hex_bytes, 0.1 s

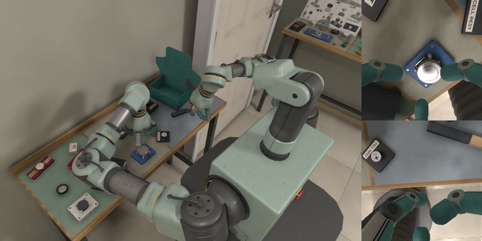R 94 789 797, -23 95 19, 94 17 29, 9, tips 0 0 147, 17 9 109, -17 9 108. L -123 833 688, -3 100 1, 82 2 57, 50, tips 0 33 134, 29 -17 133, -29 -17 134. Base. Camera 918, 4 72 69, 100 -5 0

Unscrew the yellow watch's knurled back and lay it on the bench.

800800800800800800EF38008008008008008008008008007CF8218157F97E2808A3E800800800800800800800800800800800800
